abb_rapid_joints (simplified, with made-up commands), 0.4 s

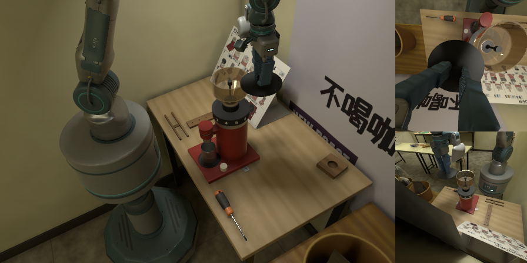R joints 24 17 91 0 71 -19, 516 -220 422, 1 -1 -100, 9 100 -1, 22. Torso joints 202. Base. Camera 157 -874 980, 15 67 -73, 94 -32 -10
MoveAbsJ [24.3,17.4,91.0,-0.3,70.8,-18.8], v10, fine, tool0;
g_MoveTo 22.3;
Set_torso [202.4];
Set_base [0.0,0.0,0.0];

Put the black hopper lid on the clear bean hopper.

MoveAbsJ [17.4,6.9,103.8,0.1,69.3,-10.8], v300, fine, tool0;
g_MoveTo 12.6;
Set_base [0.2,0.2,0.0];
